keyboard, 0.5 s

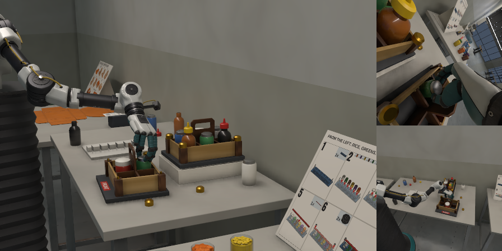R -158 477 1627, -15 97 -17, 62 -4 -79, 33, tips 15 21 124, 24 70 125, 7 69 125, -10 40 63, -20 36 58. Base. Camera 1431, -1 23 97, 100 2 0

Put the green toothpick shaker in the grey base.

> z5 thumb -1 -13 2 index 0 7 1 middle 0 7 1 little 0 0 1
